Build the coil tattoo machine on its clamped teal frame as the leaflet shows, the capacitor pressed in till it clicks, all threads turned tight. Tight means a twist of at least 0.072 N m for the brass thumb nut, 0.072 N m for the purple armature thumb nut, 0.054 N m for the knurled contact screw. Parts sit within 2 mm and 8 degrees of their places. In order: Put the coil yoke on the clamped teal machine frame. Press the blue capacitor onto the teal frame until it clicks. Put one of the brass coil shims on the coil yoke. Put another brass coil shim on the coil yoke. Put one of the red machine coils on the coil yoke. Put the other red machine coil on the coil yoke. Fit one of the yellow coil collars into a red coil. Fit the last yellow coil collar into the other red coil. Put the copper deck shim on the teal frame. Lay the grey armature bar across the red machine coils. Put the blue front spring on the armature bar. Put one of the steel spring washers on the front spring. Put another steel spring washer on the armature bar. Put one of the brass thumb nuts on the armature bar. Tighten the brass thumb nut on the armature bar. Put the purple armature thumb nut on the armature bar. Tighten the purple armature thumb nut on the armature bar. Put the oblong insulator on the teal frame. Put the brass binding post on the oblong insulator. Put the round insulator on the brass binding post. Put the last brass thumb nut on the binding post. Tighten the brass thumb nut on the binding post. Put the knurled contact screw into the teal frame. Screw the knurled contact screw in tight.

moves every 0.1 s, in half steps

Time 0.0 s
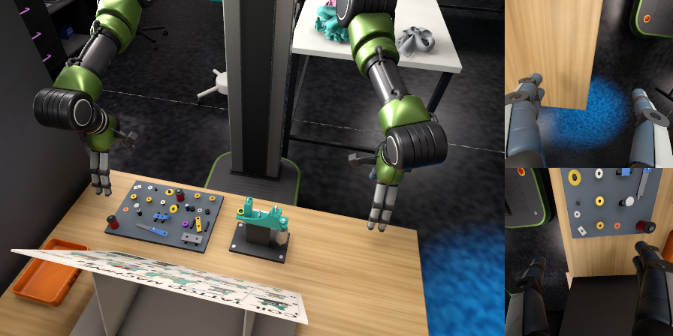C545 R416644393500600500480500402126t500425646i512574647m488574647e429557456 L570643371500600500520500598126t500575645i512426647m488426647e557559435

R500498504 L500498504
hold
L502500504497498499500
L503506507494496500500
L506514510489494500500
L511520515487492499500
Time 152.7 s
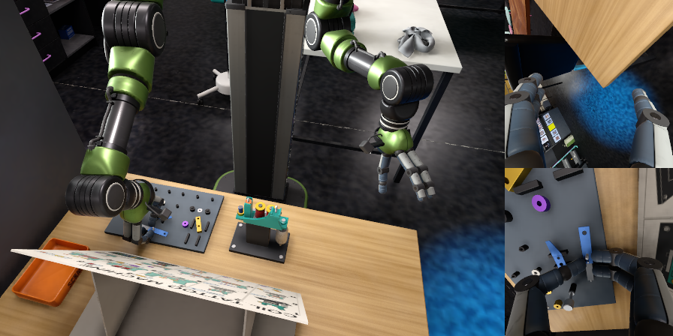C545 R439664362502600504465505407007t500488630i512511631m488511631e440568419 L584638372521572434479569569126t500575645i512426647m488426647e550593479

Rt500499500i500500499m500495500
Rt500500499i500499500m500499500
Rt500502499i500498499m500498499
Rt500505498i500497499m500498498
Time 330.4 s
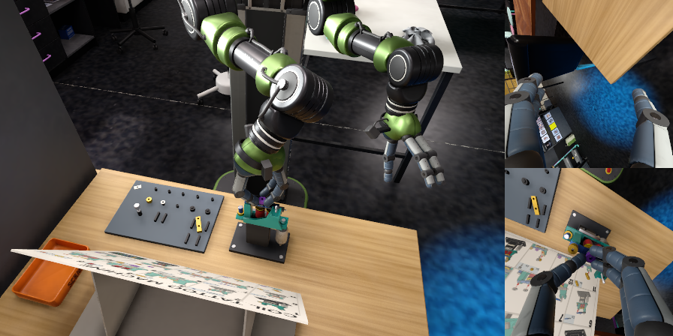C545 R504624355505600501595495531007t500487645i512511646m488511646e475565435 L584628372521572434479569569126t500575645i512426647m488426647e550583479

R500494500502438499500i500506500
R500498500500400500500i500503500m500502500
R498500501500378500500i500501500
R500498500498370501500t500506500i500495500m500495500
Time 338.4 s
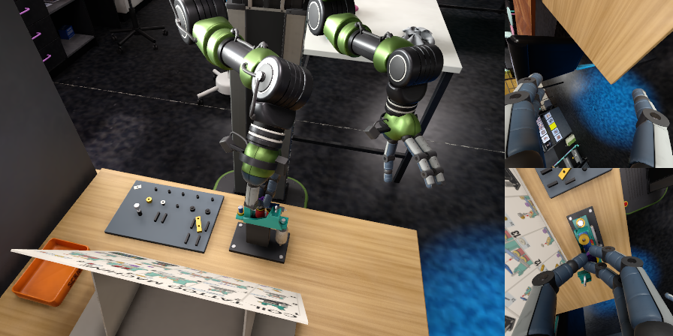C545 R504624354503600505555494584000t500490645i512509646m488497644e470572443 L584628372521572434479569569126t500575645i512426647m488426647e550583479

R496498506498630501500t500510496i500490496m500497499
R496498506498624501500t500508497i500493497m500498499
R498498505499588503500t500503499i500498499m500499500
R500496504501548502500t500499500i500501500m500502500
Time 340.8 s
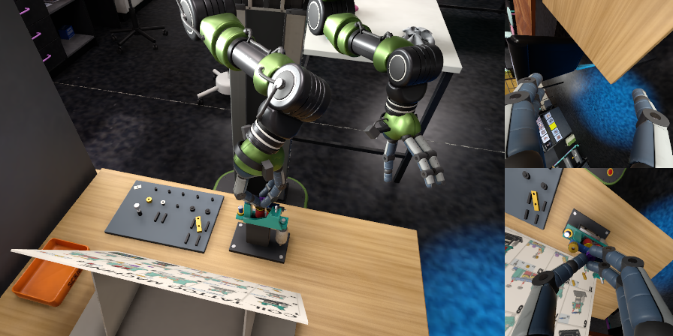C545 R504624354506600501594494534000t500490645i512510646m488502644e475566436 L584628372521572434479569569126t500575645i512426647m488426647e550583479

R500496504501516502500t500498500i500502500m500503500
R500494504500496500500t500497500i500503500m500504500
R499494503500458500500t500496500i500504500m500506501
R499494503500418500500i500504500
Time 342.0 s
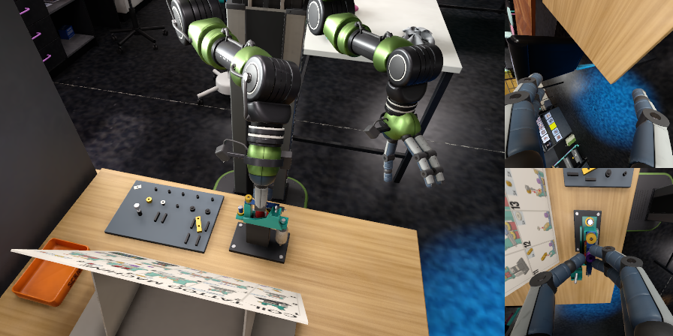C545 R504624354500600505511495599007t500486645i512509647m488511647e467574446 L584628372521572434479569569126t500575645i512426647m488426647e550583479

R499500503499542498500t500514495i500492495m500490496
R497500503499584498500t500511496i500492496m500492497
R497498503500614500500t500509497i500494498m500494498
R498498505500628500500t500509496m500493497
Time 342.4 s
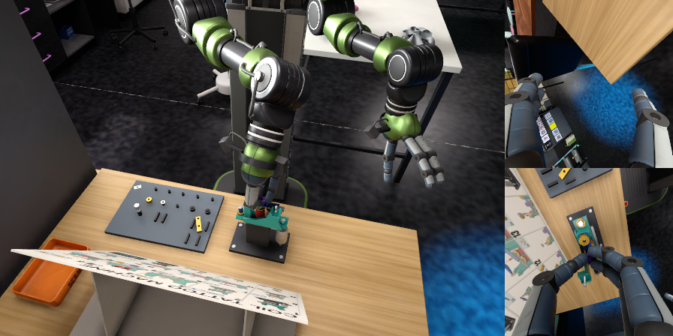C545 R504624354504600504554494584001t500490645i512507645m488509646e469572443 L584628372521572434479569569126t500575645i512426647m488426647e550583479

R498498505500632500500t500511495i500494498m500492496
R498498505499626503500t500509496i500495498m500494497
R500496504499590503500t500503499i500499499m500498499
Rt500499500i500501500m500501500
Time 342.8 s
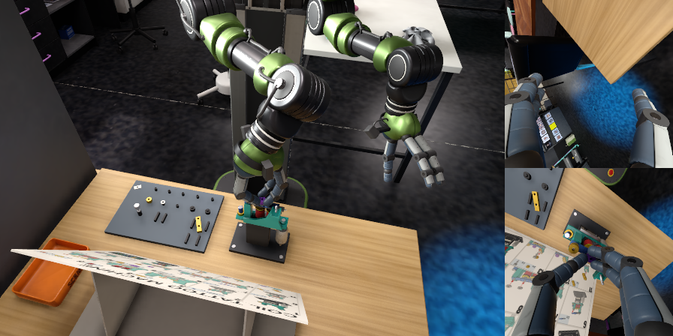C545 R504624355505600501594495535002t500490645i512508646m488509646e475566436 L584628372521572434479569569126t500575645i512426647m488426647e550583479

Rt500498500i500503500m500502500
Rt500497500i500503500m500504500
Rt500497500i500503500
Ri500503500
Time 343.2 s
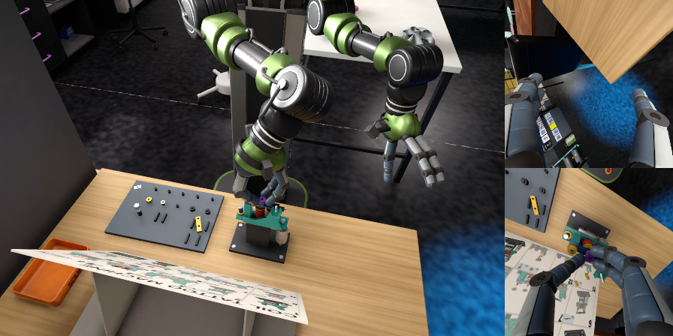C545 R504624355505600501595495531009t500486645i512511646m488513646e475565435 L584628372521572434479569569126t500575645i512426647m488426647e550583479

hold
Rm500501500
Ri500502500m500501500
R497496503t500499500
R499494503500478500500i500502501m500501501
R498496501500438500500
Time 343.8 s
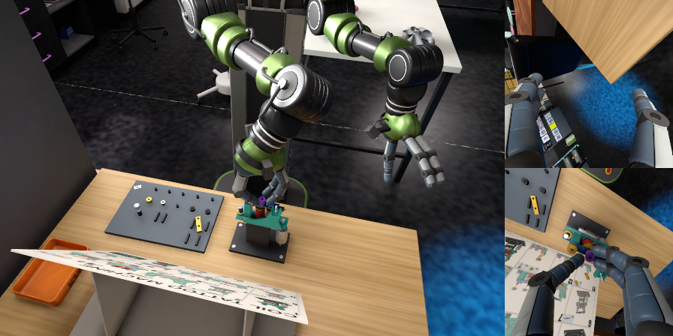C545 R504624355505600501594495534012t500485645i512514646m488514646e475566435 L584628372521572434479569569126t500575645i512426647m488426647e550583479

R500498500500400500500
R500498500500378500500
R500498500498372501500t500504501i500495500m500494500
R500500500498370501500
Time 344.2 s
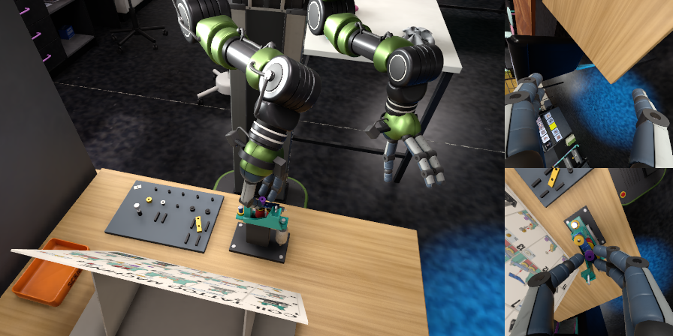C545 R505624354503600505556494583012t500485645i512514647m488514647e471571442 L584628372521572434479569569126t500575645i512426647m488426647e550583479

R498502501498392501500t500504500i500495500m500494500
R498502501497432499500t500501500i500495500m500494500
Rt500502499i500498499m500499499
Rt500507497i500496498m500496498
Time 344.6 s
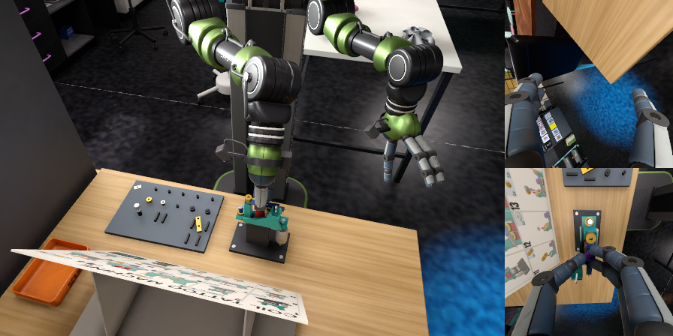C545 R505624354501600505512495599005t500488646i512510647m488508647e467574446 L584628372521572434479569569126t500575645i512426647m488426647e550583479

R496500502500522500500t500511495i500493496m500493496
R496500502500564500500t500513494i500490496m500491496
R495498504500602500500i500491496
R496498506500622500500
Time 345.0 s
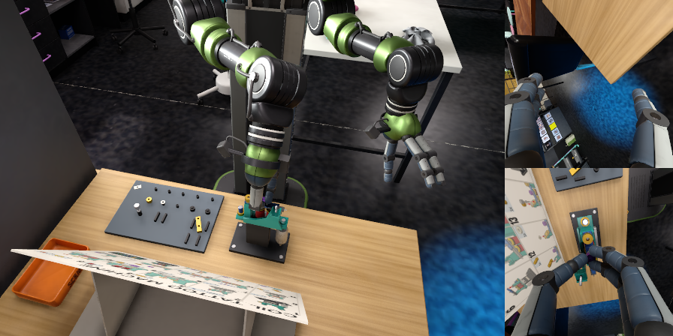C545 R504624354502600505538495592000t500490644i512509646m488506645e469572444 L584628372521572434479569569126t500575645i512426647m488426647e550583479

R496498506500630500500
R497498508500632500500
R498496505498610501500t500506498i500496499m500497499
R498496505499568503500t500499500i500500501m500501500
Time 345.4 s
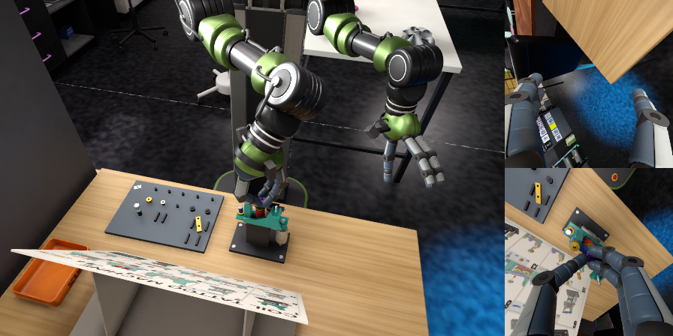C545 R504625354506600502590494543000t500490644i512509646m488505645e474567437 L584628372521572434479569569126t500575645i512426647m488426647e550583479

R500494504t500498500i500502500m500502500
R500494504t500497500i500502500m500503500
R499494503502478499500t500497500i500504499m500504500
R500496500502436499500m500503500
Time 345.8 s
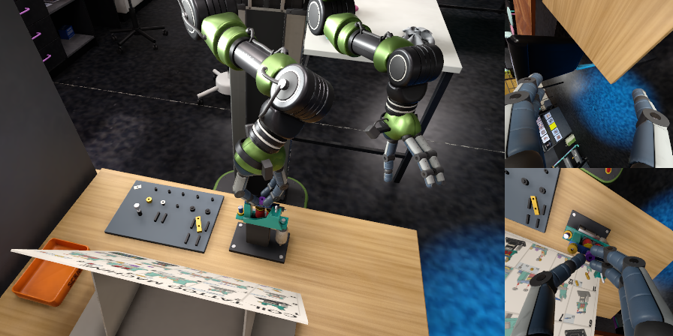C545 R504624355505600501595495531006t500487645i512511646m488508646e475566435 L584628372521572434479569569126t500575645i512426647m488426647e550583479

R500498500500398500500
R500498500500378500500m500504500
R498498501498372501500t500504501i500497501m500497501
R500500500498370501500m500497501
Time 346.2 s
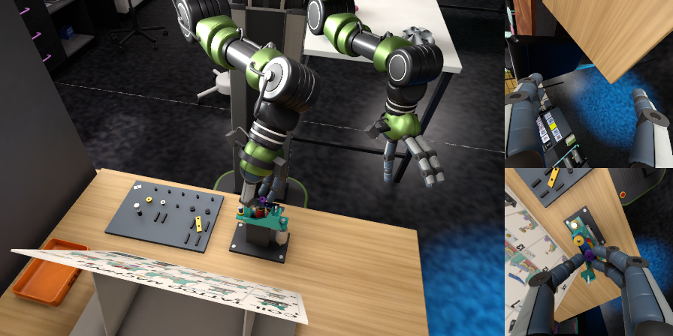C545 R505624354503600505556494582010t500486645i512513646m488511646e471571442 L584628372521572434479569569126t500575645i512426647m488426647e550583479

R500502500497392499500m500497501
R500502500497432499500t500499500i500495500m500495500
Ri500497500
Rt500507497i500496498m500497498
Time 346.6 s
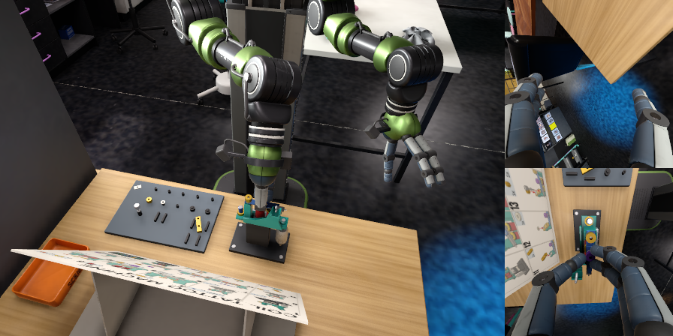C545 R505624354501600505512495599005t500487646i512511647m488507647e467574446 L584628372521572434479569569126t500575645i512426647m488426647e550583479

R496500502500522500500t500512495i500493496m500494496
R494500502500564500500t500515493i500490495m500491495
R495500504500602500500t500509496i500493497m500494497
R496498506500622500500t500509497m500496499
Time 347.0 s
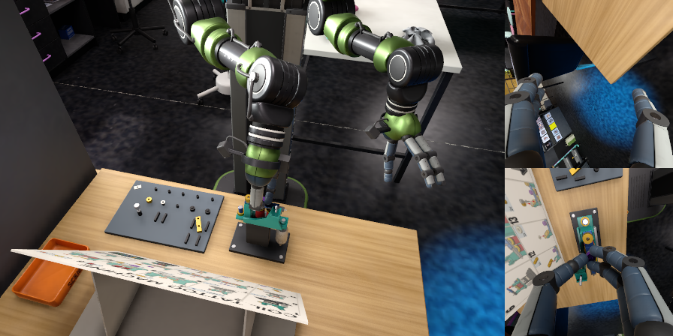C545 R504624354502600505530495595000t500491644i512510646m488504644e469572444 L584628372521572434479569569126t500575645i512426647m488426647e550583479

R497498508498630501500t500510497i500491497m500499500
R497498508498632501500t500511495i500490496m500499500
R497498508498610501500t500506497i500495498
R498498505501568502500t500500499i500501500m500500499
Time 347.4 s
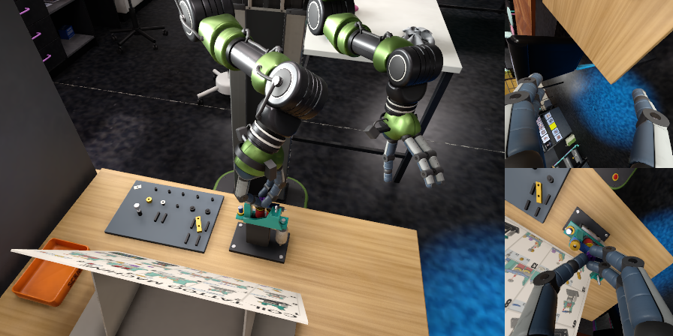C545 R504624354506600501590495543000t500491645i512510646m488503644e474567437 L584628372521572434479569569126t500575645i512426647m488426647e550583479

R500496504t500498500i500502500m500501500
R500494504t500497500i500503500m500503500
R500494504500480500500t500496500i500504500m500505501
R499494503500438500500
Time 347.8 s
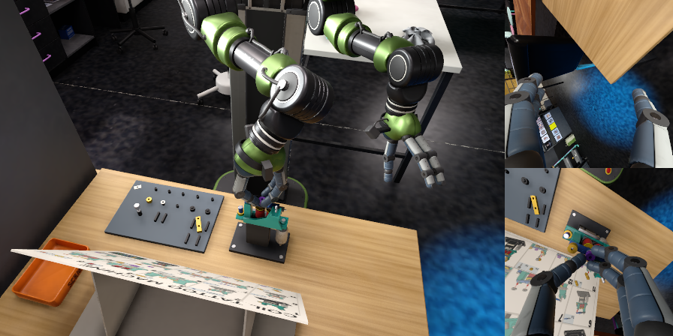C545 R504624354505600501595495532003t500487645i512512646m488503644e475565435 L584628372521572434479569569126t500575645i512426647m488426647e550583479

R499496503500400500500m500505501
R500498500500378500500t500500499i500500499m500504500
R500500500498370501500t500504500i500496500m500500502
R500500500498368501500t500503501m500499502
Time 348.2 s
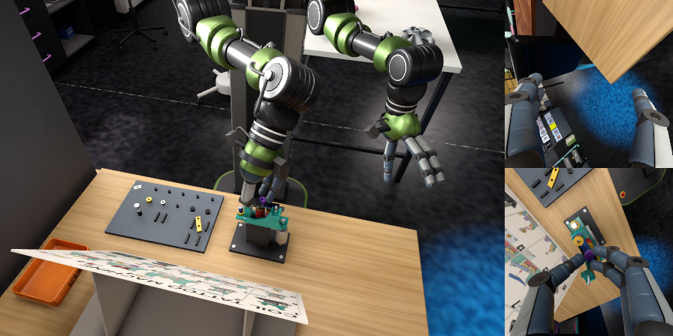C545 R505624355503600505556494582008t500486644i512514646m488508645e471571442 L584628372521572434479569569126t500575645i512426647m488426647e550583479

R499502498497392499500t500500501
R499502498497434499500t500497500i500496500m500501500
R498502501i500495500
Rt500504499i500498499m500498499
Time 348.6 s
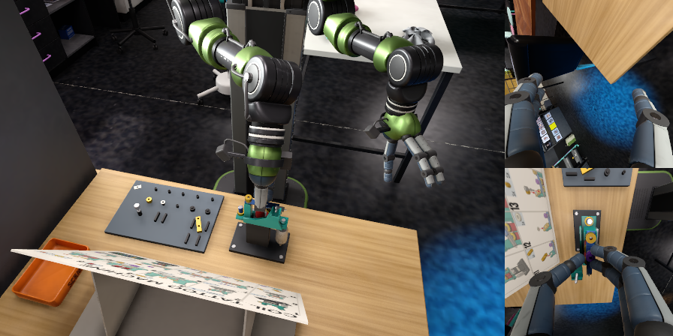C545 R505624354500600505512495599008t500485645i512511647m488508646e467574446 L584628372521572434479569569126t500575645i512426647m488426647e550583479

R497500503499522498500t500510497i500495497m500493498
R496500502500562500500t500514495i500492496m500490496
R497500503500600500500t500510496m500491497
R495498504500622500500t500507497i500495498m500493497
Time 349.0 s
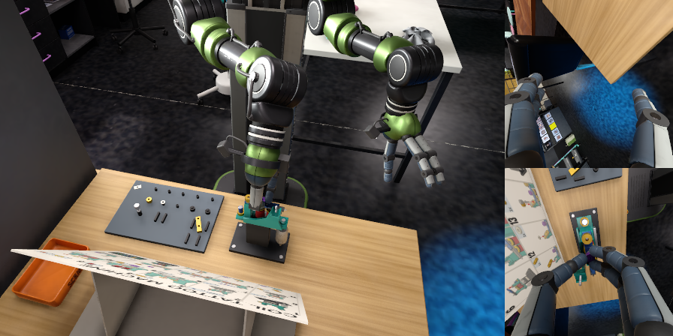C545 R504625354502600505538494592001t500490644i512509646m488506646e469572444 L584628372521572434479569569126t500575645i512426647m488426647e550583479

R496498506498630501500t500508497i500494498m500493497
R496496506500632500500t500509496i500493497
R496496506501608502500t500505498i500497499m500498499
R498496505501566502500t500499500i500499500m500501500
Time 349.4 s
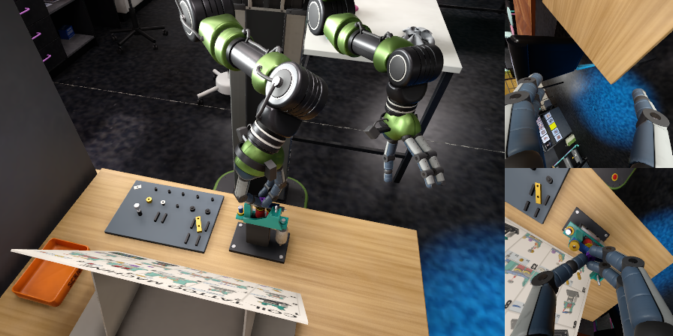C545 R504625354506600502590494543000t500490644i512509646m488503645e474567437 L584628372521572434479569569126t500575645i512426647m488426647e550583479

Rt500498500i500502500m500502500
R500494504t500497500i500503500m500504501
R499494503500478500500t500497500i500504500m500504501
R499494503500438500500
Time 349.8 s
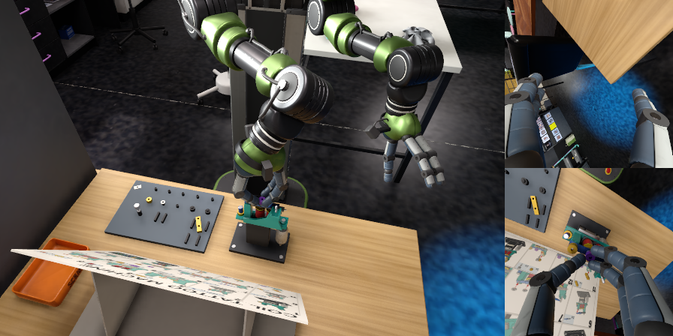C545 R504624354505600501594495533005t500487644i512512646m488506645e475565435 L584628372521572434479569569126t500575645i512426647m488426647e550583479

R501496502500400500500t500499500m500503500
R501498502500378500500t500501500i500500499m500503500
R500500500498370501500t500502501i500496500m500502501
R499500498497368499500t500500501i500497501m500503501
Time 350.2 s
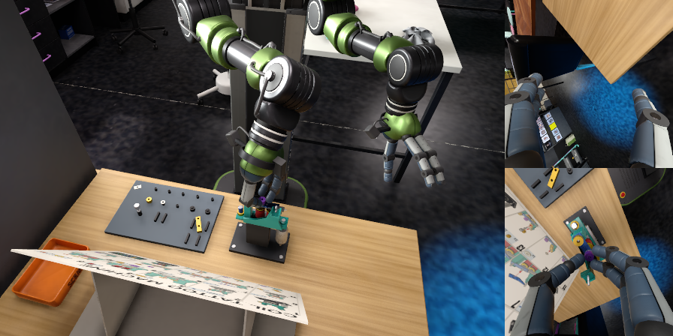C545 R504624355503600505564494577008t500486645i512513646m488509645e471571442 L584628372521572434479569569126t500575645i512426647m488426647e550583479

R499502498497392499500t500497501
R499500498497432499500t500497500i500496500
R498500501i500495500
Rt500503499i500498499m500499500
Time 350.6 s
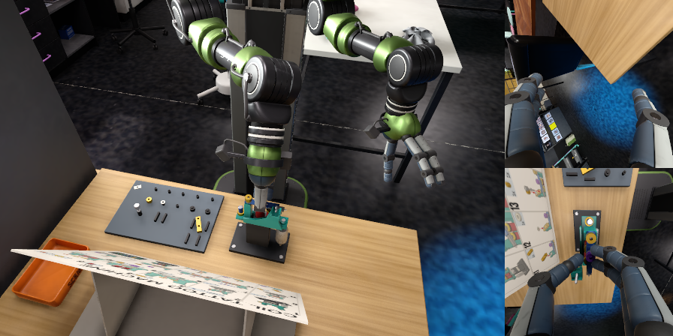C545 R505624354500600505513495599010t500484645i512511647m488511646e467574446 L584628372521572434479569569126t500575645i512426647m488426647e550583479

Rt500508497i500494497m500495498
Rt500513496i500491496m500491497
Rt500512495i500491495m500491496
Rt500507497i500493497m500494497
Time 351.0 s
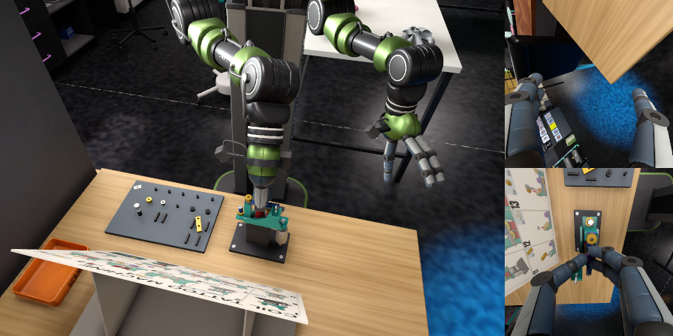C545 R504624354501600505511495599001t500490644i512507646m488509646e467574446 L584628372521572434479569569126t500575645i512426647m488426647e550583479

Rt500505498i500496498m500494498
Ri500497499
R499498503500508500500
R499498503500544500500
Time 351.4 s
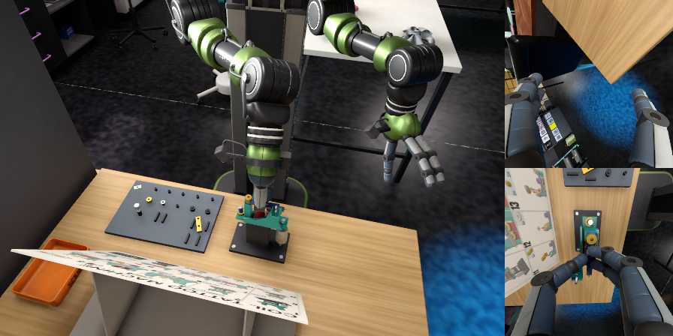C545 R504624354501600505514495599001t500490644i512507645m488509646e467574446 L584628372521572434479569569126t500575645i512426647m488426647e550583479

R497500503500584500500
R497500503500614500500
R498498505500626500500t500506498i500496499m500493497
R498498505498630501500t500508497i500495498m500492496
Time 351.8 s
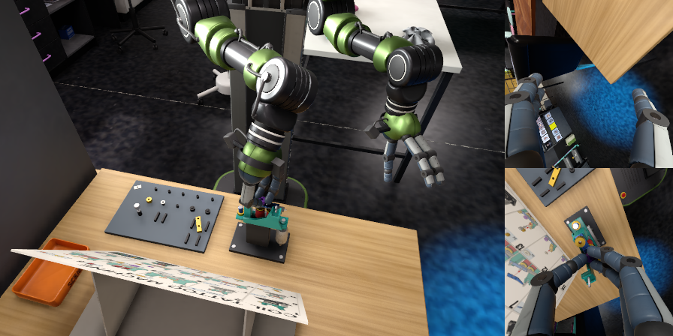C545 R504625355505600504569494572001t500489644i512506645m488508646e471571442 L584628372521572434479569569126t500575645i512426647m488426647e550583479

R498498505498626501500t500506498i500496499m500494498
R499498503499590503500t500502499i500499500m500498500
R499496503t500499500i500502500m500501501
Rt500498500i500503500m500502500
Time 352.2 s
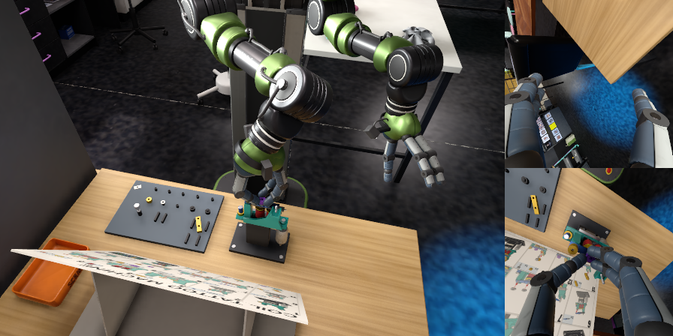C545 R504624355505600501595495532003t500488644i512507646m488509646e475566435 L584628372521572434479569569126t500575645i512426647m488426647e550583479

R500494500500496500500t500498500i500503500m500503500
R500494500500458500500
R500496500500418500500i500502500
R500498500500386500500
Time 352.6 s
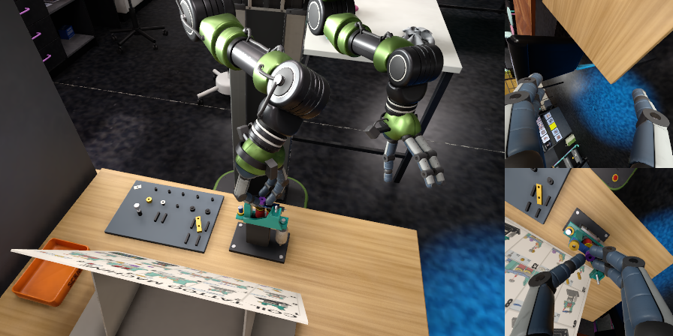C545 R504624355505600503582495556007t500486644i512510646m488512646e474567437 L584628372521572434479569569126t500575645i512426647m488426647e550583479

R500498500500374500500t500501501i500498501m500496500
R500500500498370501500t500502501i500502501
R500502500498376501500m500495500
R500502500498412501500t500498500m500495500
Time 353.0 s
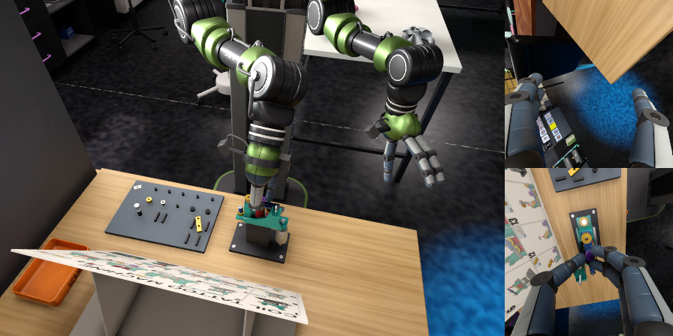C545 R505624354501600505524494597006t500487645i512512647m488508647e469573444 L584628372521572434479569569126t500575645i512426647m488426647e550583479

R498502501t500501500i500498500m500499500
Rt500505498i500494498m500497498
R496500502499504498500t500511496i500490497m500494497
R497500503499542498500t500512495i500489496m500491496
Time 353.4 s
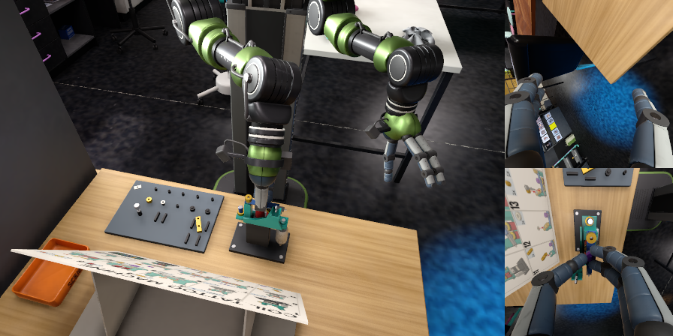C545 R505624354501600505514495599001t500490644i512510647m488506646e467574446 L584628372521572434479569569126t500575645i512426647m488426647e550583479

R495500504499582498500t500506497i500493497m500495498
R495498504500614500500t500506497
R496498506500626500500t500507497i500493497
R496498506500630500500t500509496i500492497
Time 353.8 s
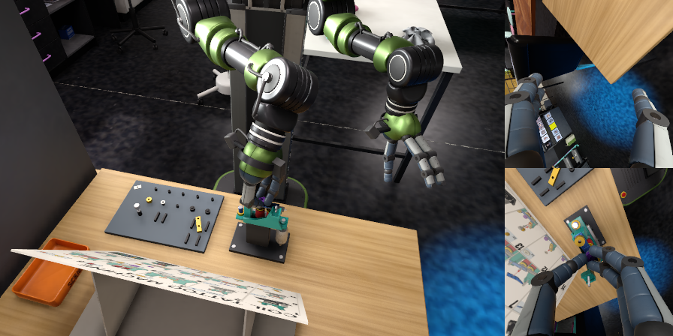C545 R504625354505600504569494572000t500489644i512509646m488504645e471571442 L584628372521572434479569569126t500575645i512426647m488426647e550583479

R496498506498624501500t500507497i500494498
R496496506499590503500t500502499i500498499m500499499
Rt500499500i500501500m500501500
R499494503t500498500i500502500m500502500
